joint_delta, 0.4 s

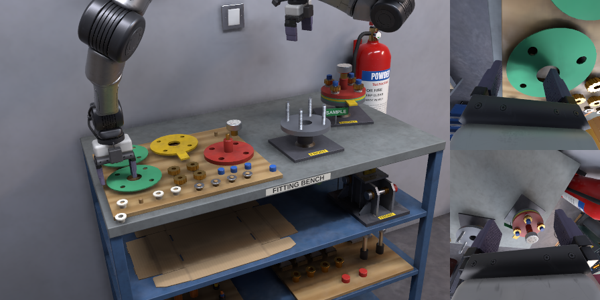R joints 8 22 -22 112 15 -108 0, 417 -243 291, 10 -13 -99, 43 -89 16, 94. L joints -21 45 -20 76 44 -46 2, 191 493 43, 0 0 -100, -7 -100 0, 74. Torso joints 716. Base. Camera -942 685 609, 83 -37 -42, -44 -90 -6

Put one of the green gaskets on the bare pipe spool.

L511489494476500509489500 B500500500
